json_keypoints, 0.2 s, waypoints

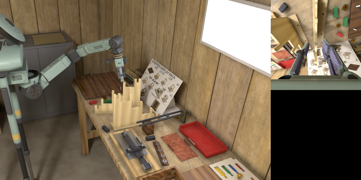R 800 -118 274, 16 -4 -99, 23 97 0, 42. Base. Camera 328 -1626 1051, 31 82 -48, 94 -33 4
{"arm": {"points": [780.8, -112.6, 392.1, 792.3, -147.8, 273.8, 806.7, -87.5, 273.5]}, "base": [0.0, 0.0, 0.000]}

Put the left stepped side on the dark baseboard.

{"arm": {"points": [797.7, -115.9, 390.8, 810.9, -151.2, 272.7, 825.5, -91.0, 272.6]}}
